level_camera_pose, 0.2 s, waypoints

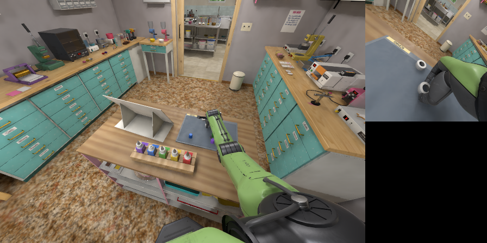R 189 683 628, 0 100 0, 25 0 97, 15, tips 15 25 124, 15 67 125, 7 44 70, -10 41 61. Base. Head -17 46. Camera 709, 0 72 70, 100 0 0
R547671407500600500525500597015t500500500i500500500m500500500r500500500 B500500500 E500500

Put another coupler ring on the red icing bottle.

R547671407500600500525500597001t501511498i501489497m500500498r500500498 B500500499
